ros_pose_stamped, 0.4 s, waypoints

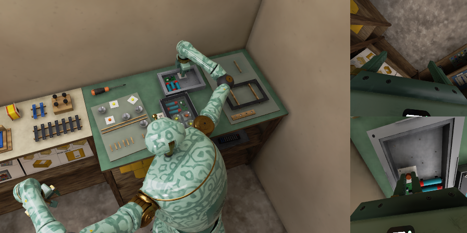R 481 -560 850, 0 0 -100, -81 59 0, 15. L 525 440 880, -1 -1 -100, -1 100 -1, 110. Base. Camera -64 423 2138, 27 -46 -85, -82 -57 5
right_pose: {position: {x: 0.4815, y: -0.5596, z: 0.8499}, orientation: {x: 0.454, y: -0.891, z: 0.001, w: 0.002}}
right_gripper: {position: 0.0148}
left_pose: {position: {x: 0.5251, y: 0.4395, z: 0.8799}, orientation: {x: 0.004, y: -1.000, z: 0.005, w: 0.003}}
left_gripper: {position: 0.1100}
base: {forward: 0.0000, left: 0.0000, turn_left: 0.000}

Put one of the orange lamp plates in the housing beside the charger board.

right_pose: {position: {x: 0.4817, y: -0.5591, z: 0.8397}, orientation: {x: 0.455, y: -0.891, z: 0.004, w: 0.005}}
right_gripper: {position: 0.0089}
left_pose: {position: {x: 0.5252, y: 0.4397, z: 0.8798}, orientation: {x: 0.004, y: -1.000, z: 0.005, w: 0.003}}
base: {forward: -0.0001, left: 0.0000, turn_left: 0.000}
